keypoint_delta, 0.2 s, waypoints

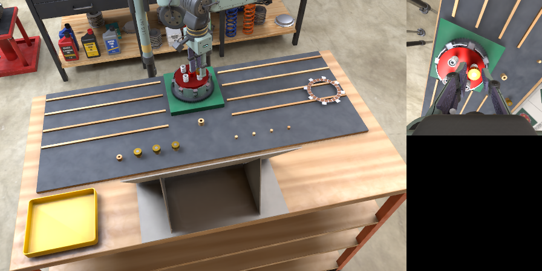R -36 785 890, 0 100 0, 56 0 -83, 30. Base. Camera 926, -2 79 61, 100 3 0

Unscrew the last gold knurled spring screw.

R500500500525500509475500492 B500500500
